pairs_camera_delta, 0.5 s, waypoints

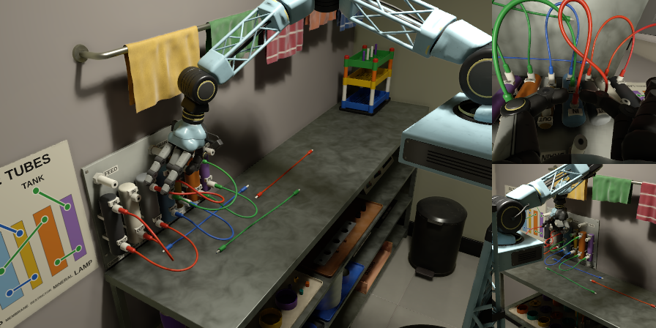R -179 33 1306, -18 87 45, -52 31 -80, 16, tips 0 -21 158, 30 124 157, 0 19 160, -30 124 157. Base. Camera 867, -4 -88 -46

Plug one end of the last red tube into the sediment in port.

position x=+96 y=-39 z=+74 rotation rx=-1.1 ry=-25.7 rz=-17.8 grip=+1 thumb thumb_x=+0 thumb_y=+0 thumb_z=+0 index index_x=+0 index_y=+0 index_z=+0 middle middle_x=+0 middle_y=+0 middle_z=+0 ring ring_x=+0 ring_y=+0 ring_z=+0 | base forward=+0 left=+0 turn_left=+0.0
